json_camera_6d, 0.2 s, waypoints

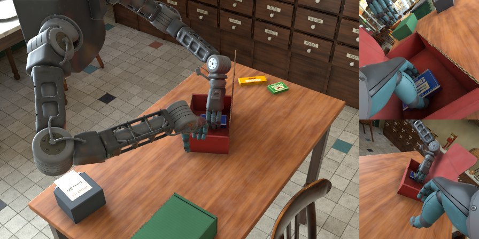R 40 74 1394, 5 76 65, 39 -61 69, 52, tips 15 14 124, 21 81 125, 4 80 125, -13 81 121. L 129 4 1681, 5 76 65, 15 -65 75, 55, tips 16 -11 124, 21 -82 125, 4 -81 125, -12 -81 122. Base. Camera 1914, -5 -76 -65
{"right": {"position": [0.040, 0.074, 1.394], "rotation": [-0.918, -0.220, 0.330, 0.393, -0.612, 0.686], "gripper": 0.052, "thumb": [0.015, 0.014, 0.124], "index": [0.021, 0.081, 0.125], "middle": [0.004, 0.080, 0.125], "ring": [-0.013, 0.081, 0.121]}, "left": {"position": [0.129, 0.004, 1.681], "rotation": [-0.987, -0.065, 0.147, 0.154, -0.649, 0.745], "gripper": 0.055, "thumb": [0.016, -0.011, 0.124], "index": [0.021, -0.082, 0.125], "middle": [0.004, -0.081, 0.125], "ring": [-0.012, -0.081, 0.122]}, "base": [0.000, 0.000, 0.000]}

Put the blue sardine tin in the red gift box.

{"right": {"position": [0.040, 0.074, 1.394], "rotation": [-0.918, -0.220, 0.330, 0.393, -0.612, 0.686], "gripper": 0.052, "thumb": [0.015, 0.014, 0.124], "index": [0.021, 0.081, 0.125], "middle": [0.004, 0.080, 0.125], "ring": [-0.013, 0.081, 0.121]}, "left": {"position": [0.128, 0.004, 1.683], "rotation": [-0.987, -0.066, 0.145, 0.152, -0.653, 0.742], "gripper": 0.041, "thumb": [0.016, -0.013, 0.124], "index": [0.021, -0.081, 0.125], "middle": [0.004, -0.081, 0.125], "ring": [-0.012, -0.081, 0.122]}, "base": [0.000, 0.000, 0.000]}
